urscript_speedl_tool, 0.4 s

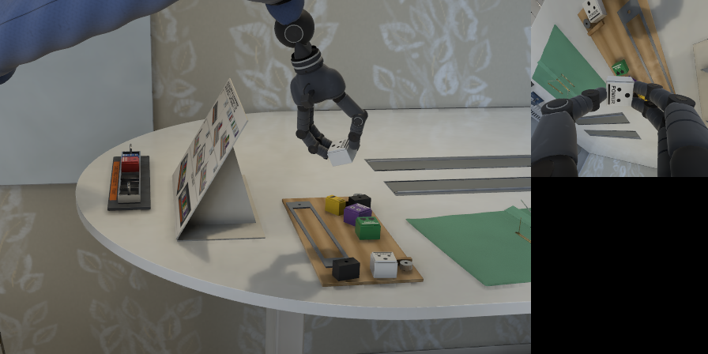R 160 456 1551, 38 91 15, -86 29 42, 39, tips 0 -31 176, 15 30 178, -15 30 178. Base. Camera 1728, 1 32 95, 100 -2 0

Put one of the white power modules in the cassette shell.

speedl(in_tool([-0.145, 0.163, -0.192, 0.00, -0.09, -1.39]), a=5)
rq_move(215)
set_thumb([0.000, 0.000, 0.000])
set_index([0.000, 0.000, 0.000])
set_middle([0.000, 0.000, 0.000])
set_base([0.000, 0.000, 0.000])
